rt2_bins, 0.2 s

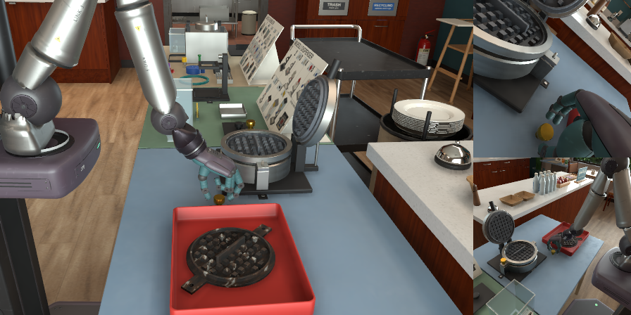R 449 47 38, 0 0 -100, 99 10 0, 38, tips 15 20 124, 24 74 126, 7 73 125, -10 40 66, -21 39 59. Base. Camera 468 -865 581, 2 90 -44, 100 -1 2

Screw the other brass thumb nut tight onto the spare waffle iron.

0 128 128 124 128 128 128 155 128 128 128 128 128 128 128 128 128 128 128 128 128 128 128 128 128 128
